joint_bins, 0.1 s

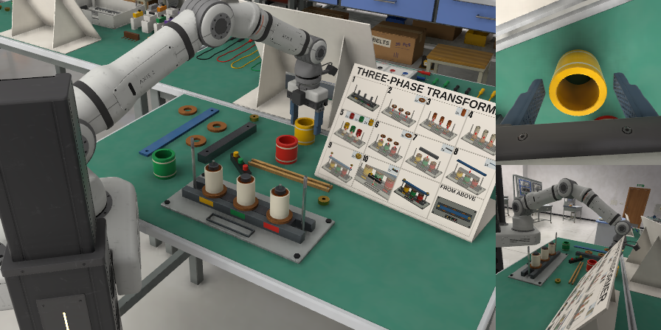R joints 58 63 57 0 60 0, 437 -606 851, 0 0 -100, -85 -52 0, 77. Torso joints 505. Base. Camera -971 -178 1620, 84 -16 -52, -18 -98 0

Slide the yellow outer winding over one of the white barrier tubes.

128 128 128 128 128 128 179 128 128 128 128
